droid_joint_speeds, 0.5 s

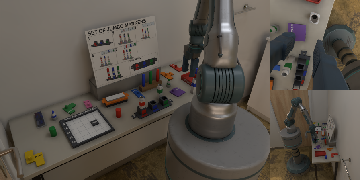R joints 48 29 123 1 28 -124, 328 -329 150, 0 0 -100, -97 26 0, 40. Torso joints 251. Base. Camera -233 610 784, 60 -56 -57, -70 -72 -2

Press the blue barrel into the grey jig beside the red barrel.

[0.13, 0.17, -0.13, 0.01, -0.04, -0.12, 0.55, 0.000, 0.000, 0.000, 0.000]
